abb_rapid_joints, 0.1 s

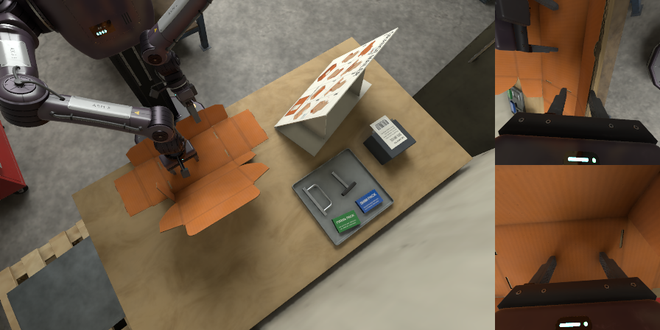R joints 98 9 -119 76 -65 13 158, 530 -43 895, 1 0 -100, -1 -100 0, 84. L joints 114 12 -129 132 -65 -35 116, 406 81 941, 58 0 -82, -82 0 -58, 41. Torso joints 759. Base. Camera 905 -22 1786, -26 18 -95, 55 84 1
T_ROB_R: MoveAbsJ [97.8,9.5,-118.7,76.2,-64.7,13.4,158.2], vmax, fine, tool0;
T_ROB_R: g_MoveTo 83.7;
T_ROB_L: MoveAbsJ [113.9,11.7,-128.7,131.9,-64.7,-35.3,116.2], vmax, fine, tool0;
T_ROB_L: g_MoveTo 41.0;
Set_torso [758.8];
Set_base [0.0,0.0,0.0];

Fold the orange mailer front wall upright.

T_ROB_R: MoveAbsJ [97.2,9.4,-119.1,76.1,-64.3,13.2,158.1], vmax, fine, tool0;
T_ROB_R: g_MoveTo 83.9;
T_ROB_L: MoveAbsJ [117.1,18.8,-126.1,128.0,-60.4,-22.5,103.6], vmax, fine, tool0;
T_ROB_L: g_MoveTo 40.3;
Set_base [-0.2,0.0,0.0];
